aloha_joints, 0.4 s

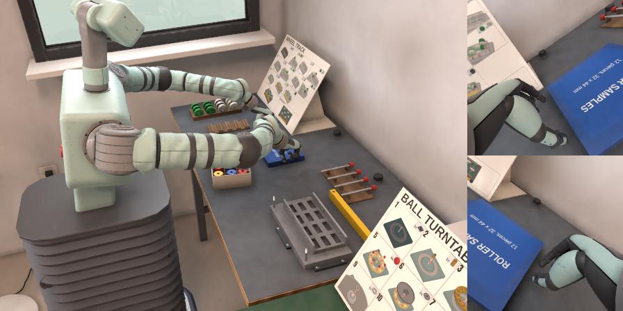R joints 85 19 -84 65 61 -58 103, 620 67 812, 0 25 -97, 100 0 1, 6, tips 13 26 104, 13 52 106, 5 37 62. L joints 52 58 -48 82 75 -52 52, 621 278 812, -1 -26 -97, -100 1 0, 42, tips 12 -2 105, 12 -77 105, 5 -36 63. Torso joints 215. Base. Camera 111 -1150 1648, 21 82 -53, 96 -29 -6
[0.907, 1.016, -0.837, 1.431, 1.308, -0.901, 0.911, 0.52, 0.012, -0.002, 0.105, 0.012, -0.077, 0.105, 0.005, -0.036, 0.063, 1.486, 0.332, -1.474, 1.128, 1.072, -1.007, 1.791, 0.07, 0.013, 0.026, 0.104, 0.013, 0.052, 0.106, 0.005, 0.037, 0.062, 0.215, 0.000, 0.000, 0.000]

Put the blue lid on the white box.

[0.901, 0.977, -0.846, 1.421, 1.250, -0.892, 0.944, 0.52, 0.012, -0.002, 0.105, 0.012, -0.077, 0.105, 0.005, -0.036, 0.062, 1.472, 0.271, -1.474, 1.049, 1.055, -0.982, 1.773, 0.07, 0.012, 0.026, 0.104, 0.013, 0.053, 0.106, 0.005, 0.037, 0.062, 0.215, 0.000, 0.000, 0.000]
